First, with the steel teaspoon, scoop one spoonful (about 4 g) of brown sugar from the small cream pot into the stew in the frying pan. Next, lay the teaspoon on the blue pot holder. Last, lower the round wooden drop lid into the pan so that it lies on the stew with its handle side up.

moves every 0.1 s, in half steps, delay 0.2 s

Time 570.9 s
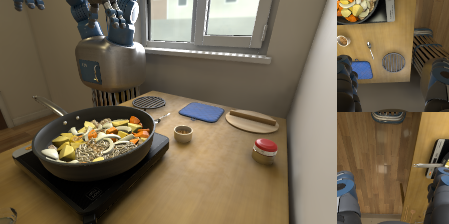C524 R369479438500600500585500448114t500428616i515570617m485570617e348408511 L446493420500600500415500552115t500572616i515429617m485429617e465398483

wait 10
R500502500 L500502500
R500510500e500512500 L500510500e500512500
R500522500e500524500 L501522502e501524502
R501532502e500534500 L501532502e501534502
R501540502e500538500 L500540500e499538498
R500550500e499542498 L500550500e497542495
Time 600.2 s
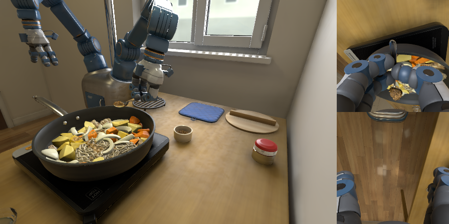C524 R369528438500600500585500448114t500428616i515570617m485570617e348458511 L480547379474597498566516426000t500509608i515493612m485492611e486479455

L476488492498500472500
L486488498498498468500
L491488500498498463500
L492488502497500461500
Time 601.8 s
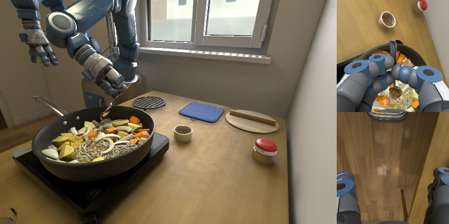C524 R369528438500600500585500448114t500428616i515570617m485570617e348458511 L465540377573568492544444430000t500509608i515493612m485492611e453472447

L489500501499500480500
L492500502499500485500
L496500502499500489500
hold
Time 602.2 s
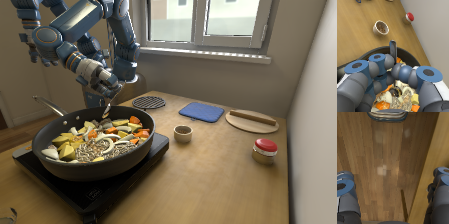C524 R369528438500600500585500448114t500428616i515570617m485570617e348458511 L463540378583556492535437431000t500509608i515493612m485492611e449475445

hold
hold
hold
hold
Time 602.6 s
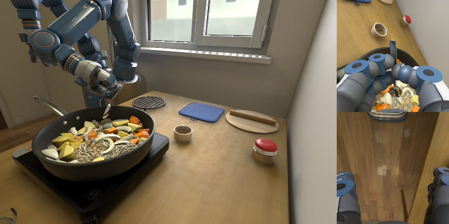C524 R369528438500600500585500448114t500428616i515570617m485570617e348458511 L462540378584553491533436431000t500509608i515493612m485492611e447476444

hold
hold
hold
hold
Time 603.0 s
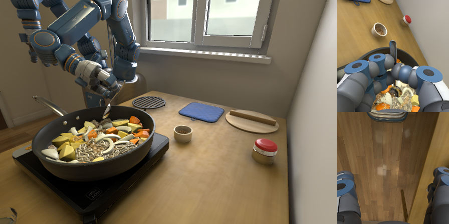C524 R369528438500600500585500448114t500428616i515570617m485570617e348458511 L462540378584553491533436431000t500509608i515493612m485492611e447476444

hold
hold
hold
L498500501
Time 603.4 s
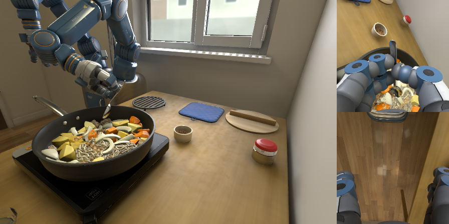C524 R369528438500600500585500448114t500428616i515570617m485570617e348458511 L462540378584553491533436431000t500509608i515493612m485492611e447476444

hold
hold
hold
hold
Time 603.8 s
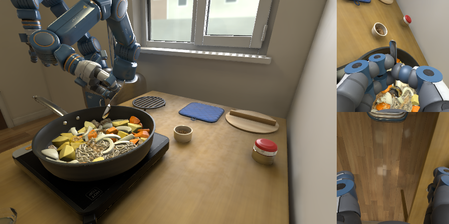C524 R369528438500600500585500448114t500428616i515570617m485570617e348458511 L462541378584553491533436431000t500509608i515493612m485492611e447476444

hold
hold
hold
hold
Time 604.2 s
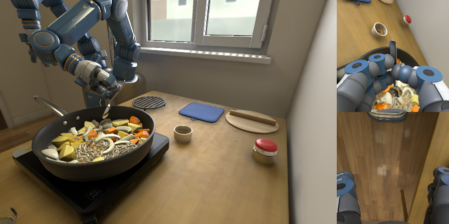C524 R369528438500600500585500448114t500428616i515570617m485570617e348458511 L462541378584553491533436431000t500509608i515493612m485492611e447476444

hold
hold
hold
hold
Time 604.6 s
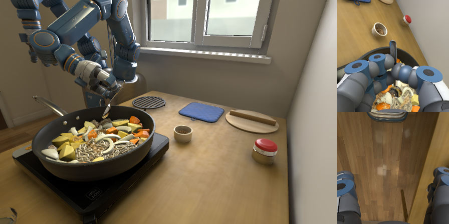C524 R369528438500600500585500448114t500428616i515570617m485570617e348458511 L462541378584553491533436431000t500509608i515493612m485492611e447476444

hold
hold
hold
hold
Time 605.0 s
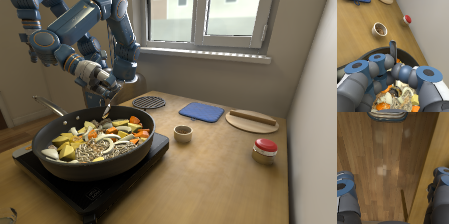C524 R369528438500600500585500448114t500428616i515570617m485570617e348458511 L462541378584553491533436431000t500509608i515493612m485492611e447476444

hold
hold
hold
hold
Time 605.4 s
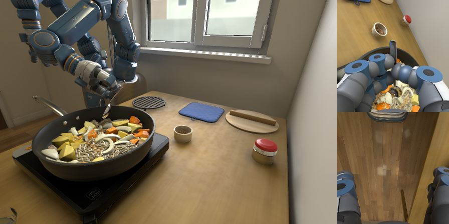C524 R369528438500600500585500448114t500428616i515570617m485570617e348458511 L462541378584553491533436431000t500509608i515493612m485492611e447476444

hold
hold
hold
hold
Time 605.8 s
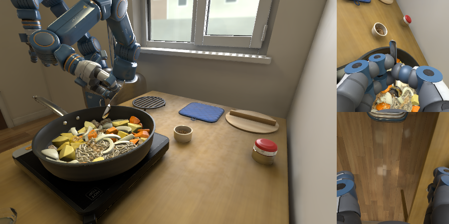C524 R369528438500600500585500448114t500428616i515570617m485570617e348458511 L462541378584553491533436431000t500509608i515493612m485492611e447476444

hold
hold
hold
L509496509497496504500
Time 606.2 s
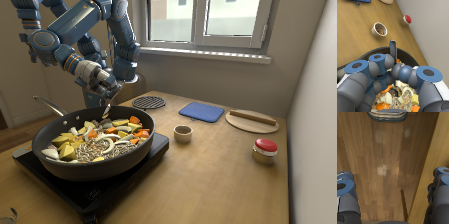C524 R369528438500600500585500448114t500428616i515570617m485570617e348458511 L462541378584553491533436431000t500509608i515493612m485492611e447476444

L518492518494492505500
L532486529492488511500
L543482539489484514500
L554478552486478518500
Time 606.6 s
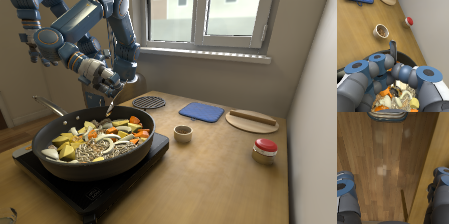C524 R369528438500600500585500448114t500428616i515570617m485570617e348458511 L464540380583555493538435434000t500509608i515493612m485492611e449474445

L561478557484476521500
L564482560483474524500
L565488562483474524500
L565496562484474521500
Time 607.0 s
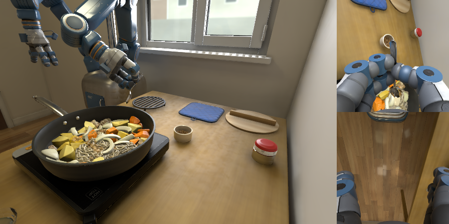C524 R369528438500600500585500448114t500428616i515570617m485570617e348458511 L478535393573568500559436451000t500509608i515493611m485492611e460462458

L565506562484474521500
L565512562484474521500
L565514562484474521500
L565516562483474524500
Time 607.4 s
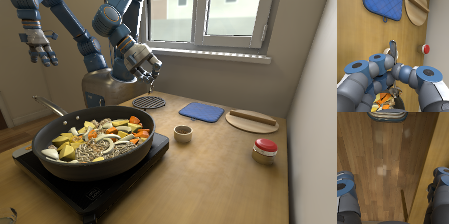C524 R369528438500600500585500448114t500428616i515570617m485570617e348458511 L491535405563578503575441470000t500509608i515493611m485492611e466456468

L565518562483474524500
L564522560482474522500
L561528557484474521500
L558536556484476521500
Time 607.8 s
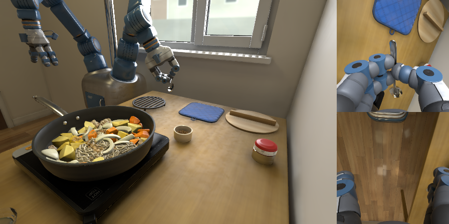C524 R369528438500600500585500448114t500428616i515570617m485570617e348458511 L505539418548588503588453493000t500509608i515493611m485492611e471451480

L556542553482476522500
L556548551482474522500
L553554550484474521500
L551556551484474521500
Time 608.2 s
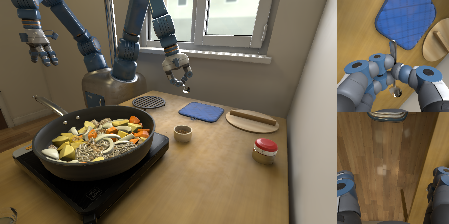C524 R369528438500600500585500448114t500428616i515570617m485570617e348458511 L518548430532595499594468516000t500509608i515493611m485492611e473450486

L551556551482476522500
L550556549484476521500
L549556545485478519500
L543558539487484515500
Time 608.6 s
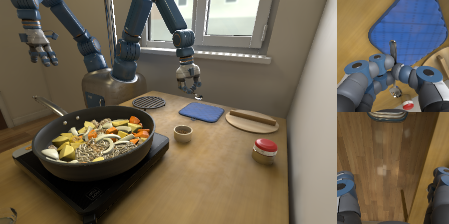C524 R369528438500600500585500448114t500428616i515570617m485570617e348458511 L530560441517598491592487537000t500509608i515493611m485492611e479453484

L536558534492488511500e552536497
L528556526496494506500e546534498
L521552521496498502500
L513544514
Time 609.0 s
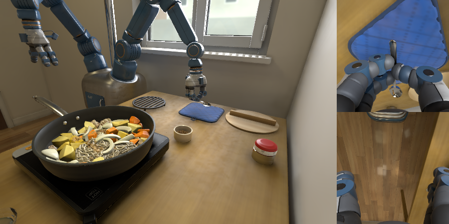C524 R369529438500600500585500448114t500428616i515570617m485570617e348458511 L538573449509599486588499548000t500509608i515493611m485492611e489460482

L507532510500500500500
L504518503
L501510502
L500504500
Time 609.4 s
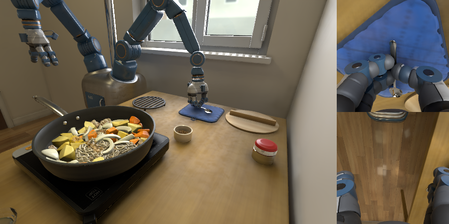C524 R369528438500600500585500448114t500428616i515570617m485570617e348458511 L541582452508598485588500548000t500509608i515493611m485492611e496466481

hold
hold
hold
Lt500500499i500499499m500500499
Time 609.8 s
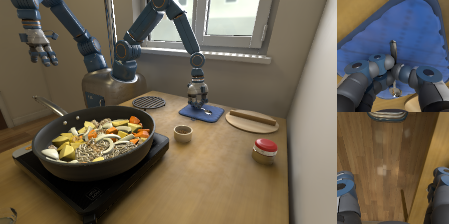C524 R369528438500600500585500448114t500428616i515570617m485570617e348458511 L541583452508598485588500548000t500509608i515493611m485492611e496467481

Lt500507500i500492500m500491501
Lt500512501i500491498m500488499
Lt500512501i500487501m500489499
Li500490499m500491498
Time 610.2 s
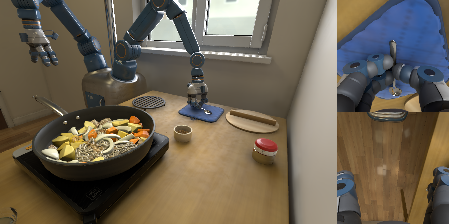C524 R369528438500600500585500448114t500428616i515570617m485570617e348458511 L541583452508598485588500548000t500512607i515490611m485489611e496467481

Lt500505500
hold
hold
hold
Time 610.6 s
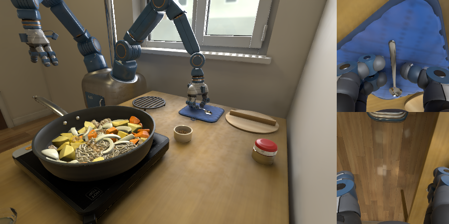C524 R369528438500600500585500448114t500428616i515570617m485570617e348458511 L541583452508598485588500548021t500523608i515479609m485479609e496467481

Lt500502500i500498500m500498500
L500494500t500503500i500497500m500497500
L500484500t500501500i500498500m500499500
L504470500t500506500i500493500m500494500
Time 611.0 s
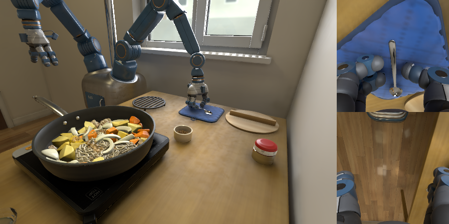C524 R369528438500600500585500448114t500428616i515570617m485570617e348458511 L541583452508598485588500548023t500524608i515478609m485478609e496467481

L508456498t500511500i500489500m500489500
L514448493t500516504i500484504m500484504
L521446488t500517507i500483507m500483507
L520456490t500517506i500483506m500483506
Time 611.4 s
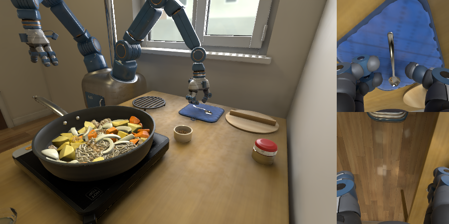C524 R369528438500600500585500448114t500428616i515570617m485570617e348458511 L543574451508598485588500548043t500534609i515468610m485469610e492462482

L515468495t500519504i500483504m500482504
L507484497t500520502i500480502m500480502
L504494498t500521501i500480501m500480501
Lt500516500i500482500m500482500
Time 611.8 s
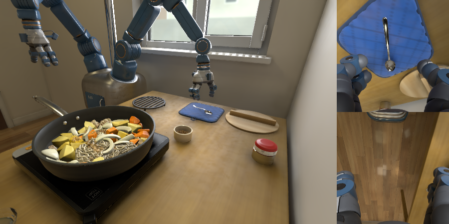C524 R369528438500600500585500448114t500428616i515570617m485570617e348458511 L546567449508598485588500548078t500552616i515451617m485451617e491461483

L500500500m500488500
Lt500503500i500496500m500496500
hold
Li500500501m500501500
